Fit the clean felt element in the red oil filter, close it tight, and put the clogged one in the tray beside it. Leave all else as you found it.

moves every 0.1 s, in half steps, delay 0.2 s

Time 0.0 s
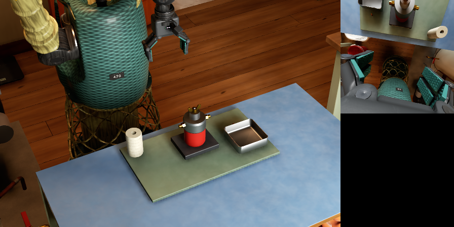C539 R491763651500600500405500469112e373692665

hold
R505500491500490500500
R513502478500474500500
R517506467500464500500
R517506466500462500500
R517504467500462500500e513532456
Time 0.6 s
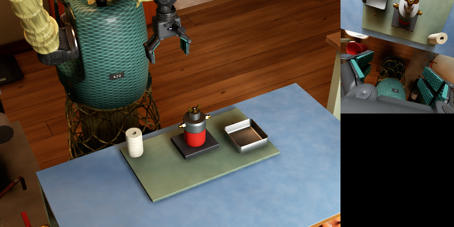C539 R493763648500600500410500457112e374693662

R517504467500462500500
R518506465500462500500
R517506467500462500500
R517504467499462498500
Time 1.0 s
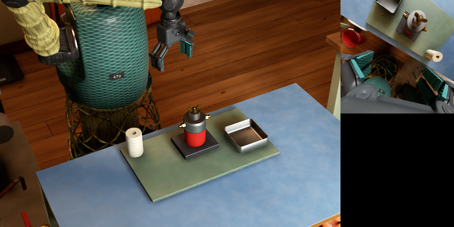C539 R497764640500600500426500433112e377700654

R517504466499462498500e514530464
R517506466500462500500e517532466
R517506467500464500500e518530469
R519504467500462500500e519528471
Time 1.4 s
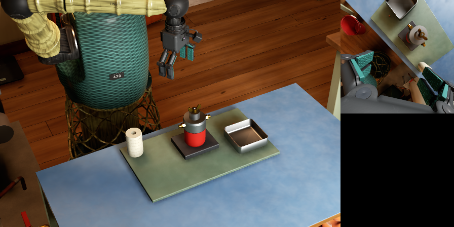C539 R500765633501600500448500415112e380706646

R517504467500462500500e518528474
R517506466499462498500e518528474
R517504467499462498500e516528476
R517504467498462501500e519526477
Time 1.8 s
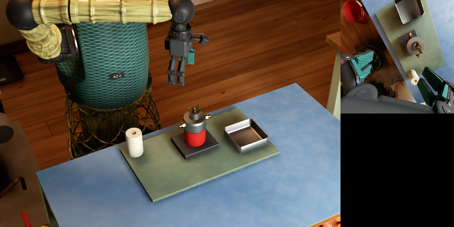C539 R504766627500600501471501404112e384712640

R517506467498462501500e522528479
R519506467500462500500
R517504467500464500500
R517504466499464498500
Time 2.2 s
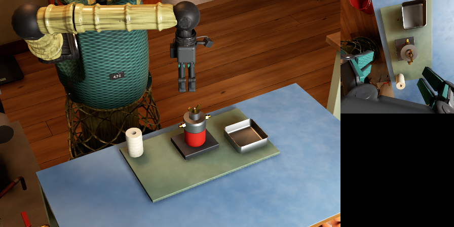C539 R508768619500600500503500400112e388718635

R517504467499462498500
R517506467500464500500e521528483
R516504470500466500500e521526483
R513504478500476500500e515518490
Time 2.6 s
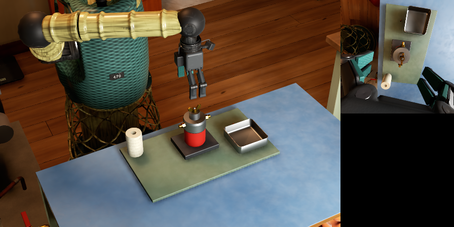C539 R511768611501600501531500405112e393724631

R505500491497490499500e505506496
hold
R499500503500500500500
R499500498
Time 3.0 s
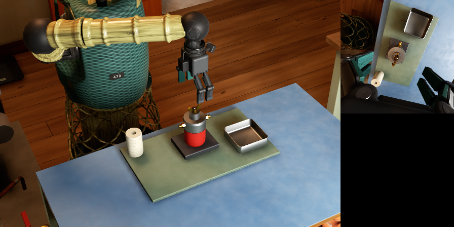C539 R514769607501600500544500410112e396728629

R499500498500500500500
R501500502500500500464
R501512502
R501532502500500500460
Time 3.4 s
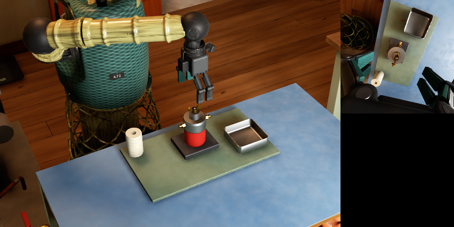C539 R513769607500600501544500410112e396728629

R499546503500500500460
R497548503500498500468
R499544503e493518488
R501538502e495518487
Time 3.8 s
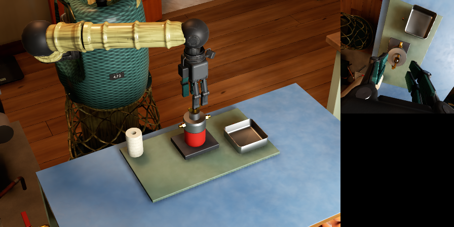C539 R513776608500600501545500411044e395729628

R503534501e498516490
R501528502e497510493
R500518500e499506496
R500506500e497502499
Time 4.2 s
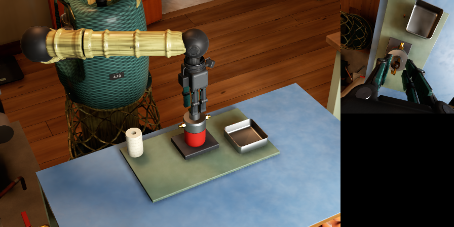C539 R513785608500600501545500411036e394732625

Re497502499
R500498500500500500464
R500500500
hold
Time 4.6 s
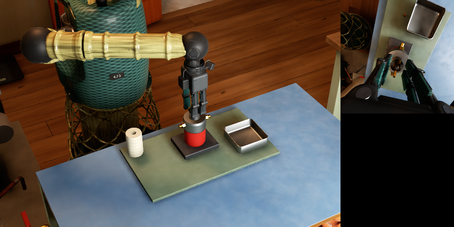C539 R513786608500600501545500411036e394733624

hold
hold
hold
R502500499499456498500
R502500499499412498500e499532481
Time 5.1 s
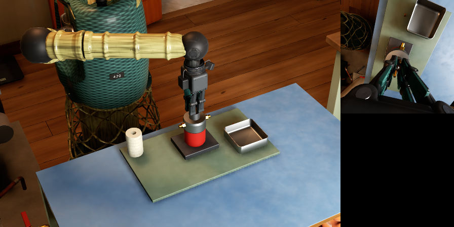C539 R513786608500600501545501411013e394733624

R501500497499394498500
R501500497499394498500e502540478
R501500497499394498500
R501500497502394499537e501540480
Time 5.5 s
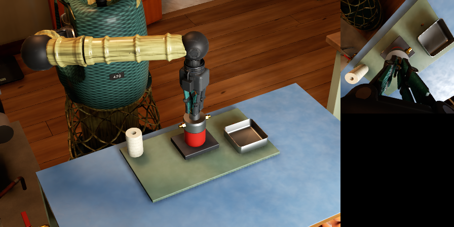C539 R513786608500600501588500453013e394738622

R501500497502424499500
R500502500500466500500
hold
R501498502499500498500
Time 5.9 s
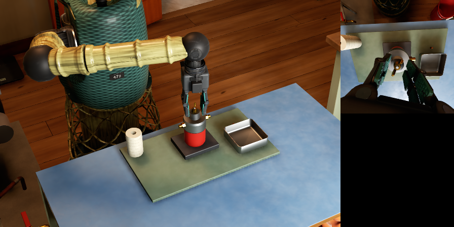C539 R513786608499600501599500514050e395745618

R510498477500506500500
R524496446500510500500e533508502
R538496449500512500500
R543498472500512500500
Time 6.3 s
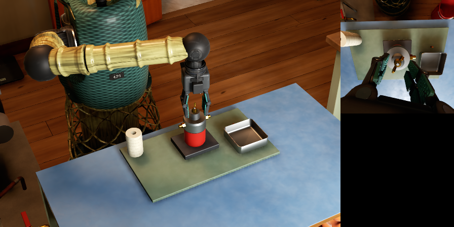C539 R514786605499600500599500512050e396745618

R543498496500512500500
R545498506497512499500
R533500528497512499500e523496508
R516500556499512498500e501492504
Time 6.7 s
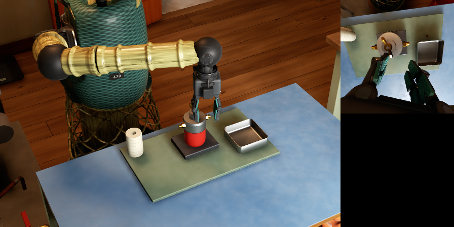C539 R523785599499600501600501503050e406746620

R503498574500514500500e493486505
R503498578500514500500e495482509
R493500559500512500500e484484504
R472500528502512499500e469490497
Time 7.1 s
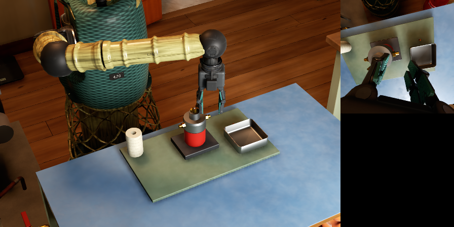C539 R526785611500600500600500494050e408744622

R457498506502514499500e456494492
R454498497500514500500e454496492
R461498472501512502500
R473498442501512502500
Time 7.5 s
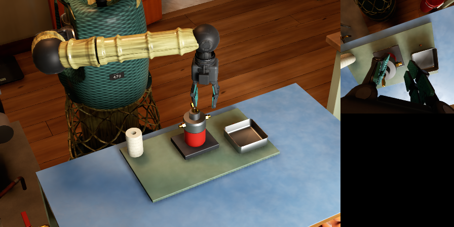C539 R521785617500600500599500485049e403741622

R479500420502512499500
R480500417500512500500e492514490
R496498435498512501500e509512494
R523498461498512501500
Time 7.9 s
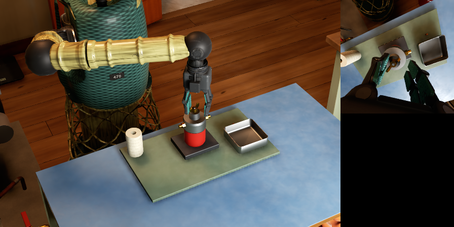C539 R515785604501600501597500475050e397742620

R539500480498512501500
R543500489500512500500
R539500512500512500500
R535500546498514501500e526492511
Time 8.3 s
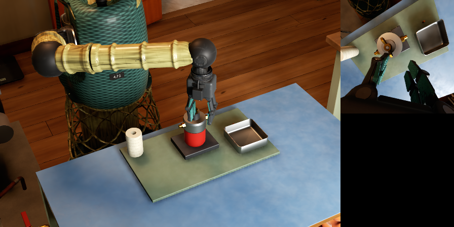C539 R519785596500600501594500467050e402743620

R533500569497514499500e520488512
R533498573499512498500e520484513
R512498558500512500500e504486509
R485498538500512500500
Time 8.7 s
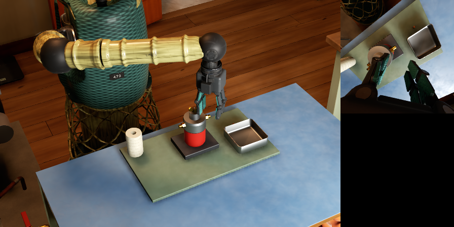C539 R527785606500600500591500458050e408742623

R464500523500512500500
R456500513500512500500
R454498488502514499500
R455498456502514499500e458506486
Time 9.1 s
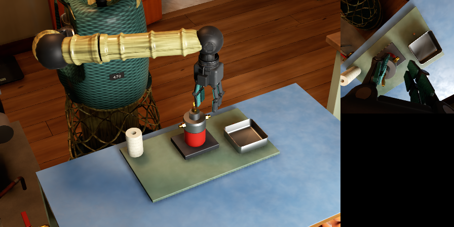C539 R524785613500600500587500451049e405739624

R452498433501512502500e462512485
R451500429501512502500e463510487
R473498442500512500500e483508494
R505498457500512500500e513506499
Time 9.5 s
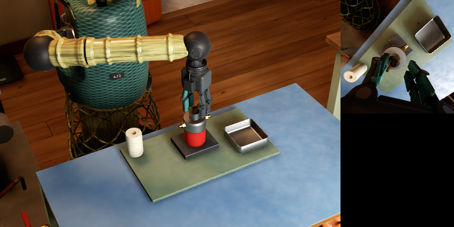C539 R515785606500600500582500443050e396739622

R530500467500512500500e536504503
R537500475498512501500e543502507
R540500499498512501500e545500510
R548500530500514500500e542494514
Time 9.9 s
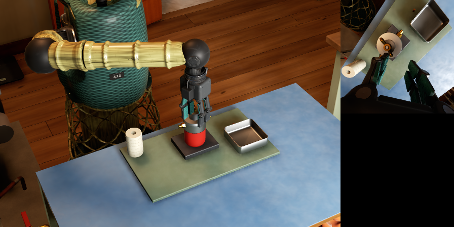C539 R515784595500600501576500435050e397740621

R555500552500514500500e545490517
R556500555498512501500e546488518
R532500550498512501500e523488515
R499498541499512498500e490484506
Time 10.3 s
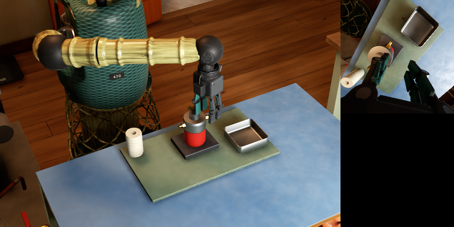C539 R525784601500600501569501427050e406739624

R475498534499512498500e466486501
R464498529500514500500e460486496
R455498507502514499500e452490493
R440496474502512499500e442496489
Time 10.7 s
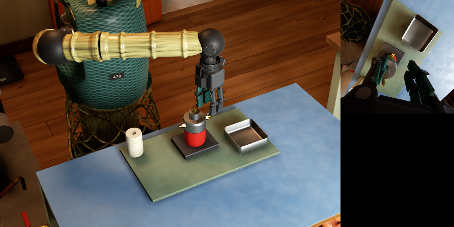C539 R524785609501600500562499422049e407736626

R429498455503512501500e439502487
R430500452501512502500e437504488
R455498457500512500500
R488498458500512500500
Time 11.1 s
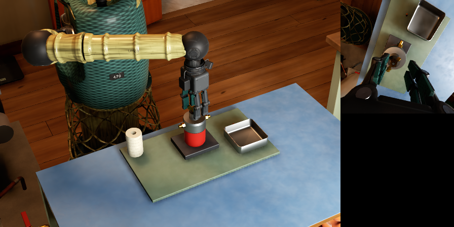C539 R512784604501600501554500416050e395735624

R512500459501512502500
R523500461501512502500
R538500483498512501500e545504504
R556500512497514499500e553502509
